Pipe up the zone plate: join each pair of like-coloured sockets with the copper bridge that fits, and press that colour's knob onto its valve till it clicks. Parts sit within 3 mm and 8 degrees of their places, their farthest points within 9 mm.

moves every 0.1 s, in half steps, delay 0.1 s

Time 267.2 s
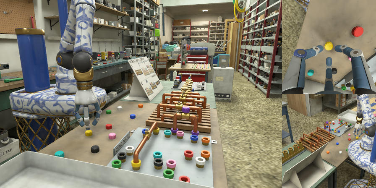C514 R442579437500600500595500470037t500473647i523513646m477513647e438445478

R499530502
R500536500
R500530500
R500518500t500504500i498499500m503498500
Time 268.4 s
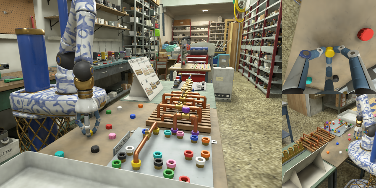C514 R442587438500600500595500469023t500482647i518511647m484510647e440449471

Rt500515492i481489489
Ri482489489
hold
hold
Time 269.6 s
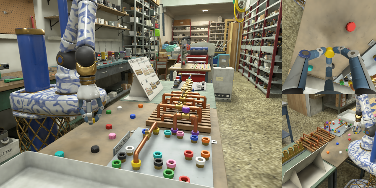C514 R449570434500600500594500467021t500483646i517510646m484509646e438443484

R576456460499510502500
R586466457500512500500
R591474453500512500500
R592480452500510500500
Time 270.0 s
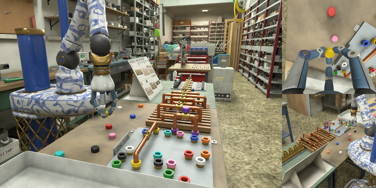C514 R464562426500600500592500460021t500483646i517510646m484509646e443445485

R592486452500510500500
R592490452498512499500e555548480
R592492452499512497500e552552478
R592492454499510497500
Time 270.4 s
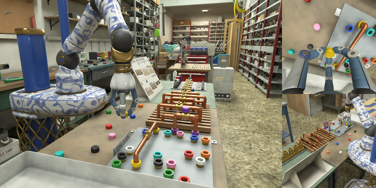C514 R484559416499600500588501453021t500483646i517510646m484509646e454454481

R583496458498510499500
R567500463498508499500
R547506474499506497500
R526508484
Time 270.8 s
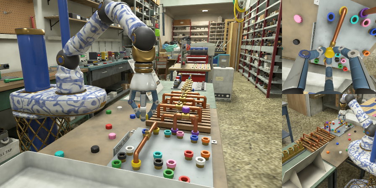C514 R501560407499600501585501447021t500483646i517510646m484509646e464467474

R512506494
R503502499498500499500
hold
hold
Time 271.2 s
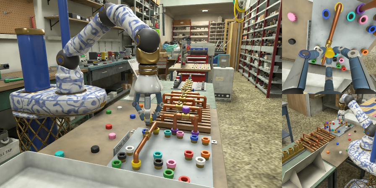C514 R503560406500600500584500446021t500483646i517510646m484509646e465469473

hold
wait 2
R498502499498500499500
R496508499498500496500
R494520501498500496500
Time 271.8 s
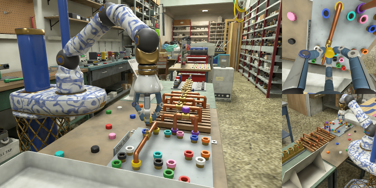C514 R502561406501600499584499446021t500483646i517510646m484509646e464468473

R496528499498500496500i483488490m519491489
R498526499
R500518500498500499500
R499514502
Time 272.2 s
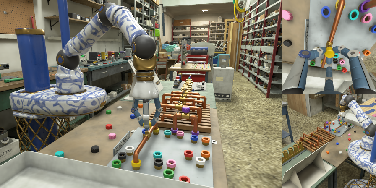C514 R502566406503600498584497446021t500483646i517510646m485509646e465469473

R500512500
R501510498
R500508500
R500504500
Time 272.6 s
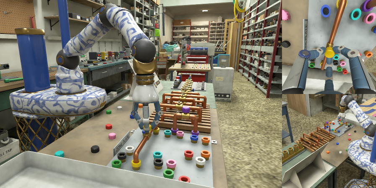C514 R502569406503600498584496446021t500483646i517509646m485509646e465470473

R500502500
Ri482490490m517490490
hold
Rt500511495i486492493m513492493
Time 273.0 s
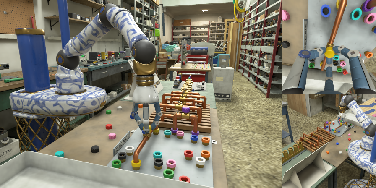C514 R502569406503600498584496446021t500483646i517510646m485509646e465470472

Rt500504499i495497498m505498498
R501500498t500499500i501500500m500501500
Rt500499500i501500500m500501500
Rt500498500i501500500m499501500
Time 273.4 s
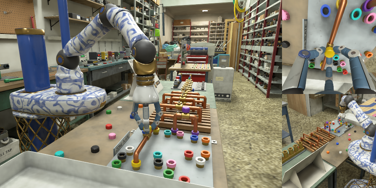C514 R502569406503600498584496446024t500481647i519510646m484510646e465470472

R500500500i502501500m498501500
Rt500494500i505503500m495503500
Rt500493500i505503500m495503500
Rt500495500i502502500m496502500
hold
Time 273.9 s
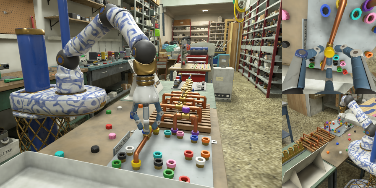C514 R502569406503600498584496446037t500474647i524513647m478513646e465470472

R500496500t500504500i497499500m502498500
R500484500t500506500i496498500m504497500
R499470502t500506500i496498500
R499472502t500506500i496497500m504498500
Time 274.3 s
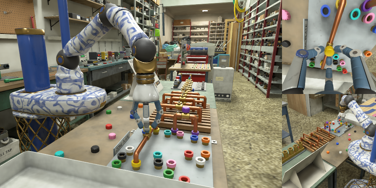C514 R502567406503600498584496446030t500478647i521512647m480511647e465469473

R500482500t500506500i496497500m504498500
R501492498t500506500i496497500m504498500
Rt500506500i496498500m504498500
Rt500506500i495498500m504497500
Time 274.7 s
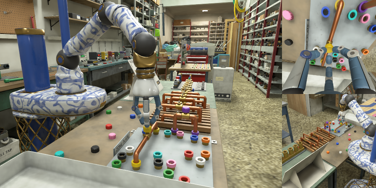C514 R502563406503600498584496446017t500486647i516509647m485509647e464467473

Rt500506500i495498500m504497500
Rt500506500i495497500m505497500
Rt500506500i495497500m505498500
Ri495497500m505498500
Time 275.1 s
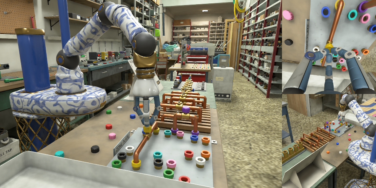C514 R502563406503600498584496446005t500493647i511506647m490506647e464467473

Ri495497500m505497500
Ri495497499m505496499
R502504501t500504497i495497497m505497497
R503508499i495497497m505497497
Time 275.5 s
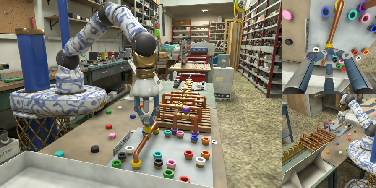C514 R502563406503600498584496446000t500494648i508505648m493504648e464467473

R503512499t500505497i495497497m505497497
R502514501m506496497
R502522501t500516491i482489487m519489487
R503530499t500526482i470482473m531482473
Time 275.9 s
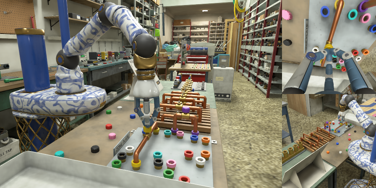C514 R502565406503600497584496446000t500495647i506504647m494504647e465468473

R503530499t500531477i465479465m535479464
R503528499
Rt500529478m534479466
hold
R503524499t500528479i467479467m533479467
R502504504502502501500t500516487i477485479m523485479
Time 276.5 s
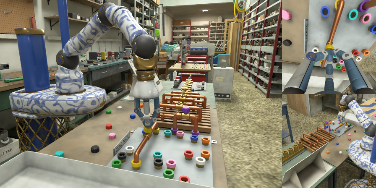C514 R502565406503600497584496446000t500497645i505505646m495505646e465469473

R505484511500504500500t500491498i502499496m498499496e500490517
R512470525500508500500t500474501i520510501m479510501e501482530
R516466543501512498500t500474502i522513502m478513502e501478534
R527474560501518498500
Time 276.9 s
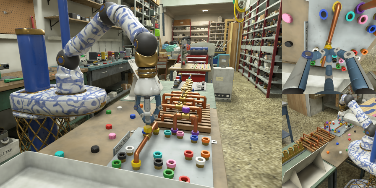C514 R504562408503600497583496444008t500486645i510505644m490505644e465467476

R535480576501524498500
R542484590501528498500
R545490597501530498500
R547492598504532498500
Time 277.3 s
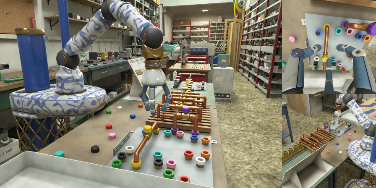C514 R512557426504600497570495429049t500468647i528516647m472516647e465461491

R547494598504532498500e506496565
R545496597501530498500e507500568
R545496600501530498500e504502564
R545496600502532497500e502504560
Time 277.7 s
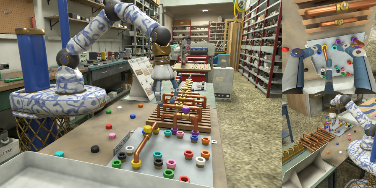C514 R521556445505600497554495416049t500468647i528516647m472516647e466460502

R545496597502532497500e502506560
R545498597501532498500
R545496597501530498500
R547496598501530496500
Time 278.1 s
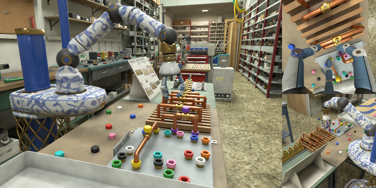C514 R532555468506600496530494405049t500468647i528516647m472516647e467463518

R547496598501532496500
R547496598499532497500
R547496598501532498500
R547496598499532497500e509536550
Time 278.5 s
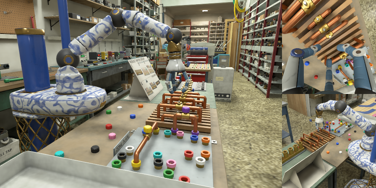C514 R541554487507600494510494401049t500468647i528516647m472516647e467466526

R545498597499530497500e510542548
R545502600499530497500
R546504595499530497500
R541510584501528496500
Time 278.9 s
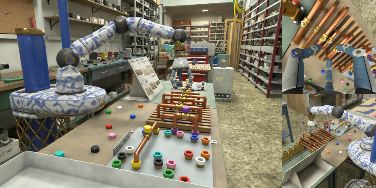C514 R551554508507599492487493401049t500468647i528516647m472516647e470475536

R533514572501524496500
R521516546499516497500
R511516522501508498500
R504510508
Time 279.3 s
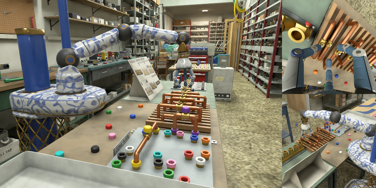C514 R559557524507599490469492405049t500468647i528516647m472516647e474485540

R502504501
R500500500500500500500
hold
hold
hold
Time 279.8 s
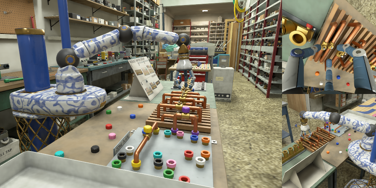C514 R559558524508599490468493405049t500468647i528516647m472516647e474485540

hold
R498510499
R497522498
R498534496
R499538497498500499500
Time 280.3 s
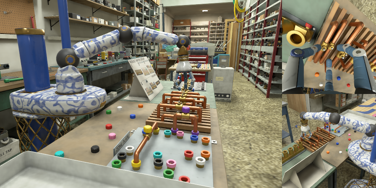C514 R559563524507599490468493405049t500468647i528516647m472516647e474486540

R499532494
R499520494
R498510496
hold
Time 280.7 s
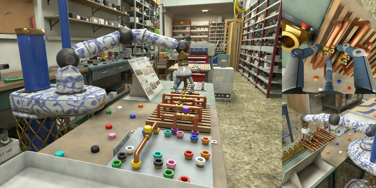C514 R559567523508599490468493405049t500467647i528516647m472516647e474488541

hold
Rt500503500i498499500m503498500
Rt500505500i496497500m504497500
Rt500505500m504497500
Rt500500499i496498500m505497500
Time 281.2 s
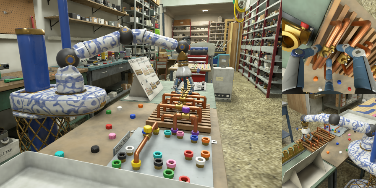C514 R558568523508599490468493405045t500469647i526515647m474515647e474488541

Rt500499499i496498500m505497500
Ri496498500m505497500
Ri496498500m505497500
Ri496498500m505497500
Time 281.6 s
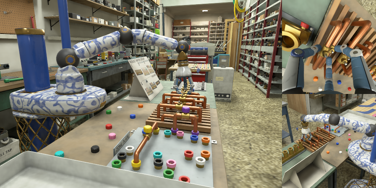C514 R558568523508599490468493405038t500468646i522513647m480512647e474488541

Ri496498500m505497500
Ri496497500m505497500
Ri496497500m505497500
Ri496497500m505497500
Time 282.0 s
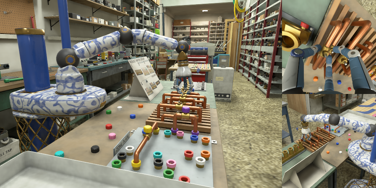C514 R558568523508599490468493405030t500468646i517510647m486508647e474488541

Ri495498500m505497500
Ri495498500m505497499
Ri495498500m505497499
Ri495497500m505497500
